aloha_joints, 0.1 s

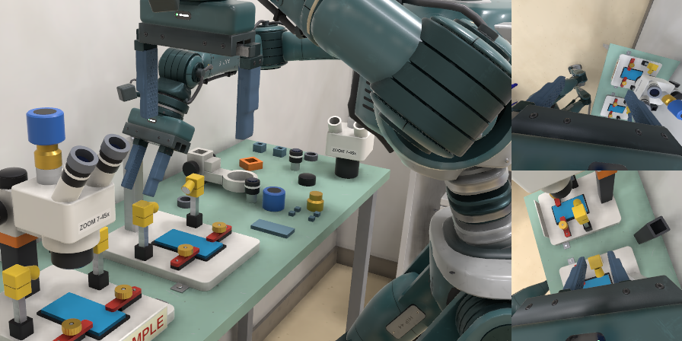R joints 81 22 -86 94 -104 62 10, 498 45 131, 22 44 -87, 89 -45 1, 39. L joints 151 76 -118 113 -64 112 -71, 329 366 351, 1 0 -100, 94 -35 1, 110. Torso joints 361. Base. Camera 175 1018 541, 12 -93 -35, -99 -15 4
[2.629, 1.321, -2.063, 1.975, -1.123, 1.960, -1.247, 1.00, 1.405, 0.380, -1.505, 1.649, -1.815, 1.083, 0.176, 0.36, 0.361, 0.000, 0.000, 0.000]

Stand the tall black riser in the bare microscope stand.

[2.629, 1.321, -2.063, 1.975, -1.123, 1.960, -1.247, 1.00, 1.422, 0.329, -1.520, 1.614, -1.901, 1.119, 0.378, 0.36, 0.361, 0.000, 0.000, 0.000]
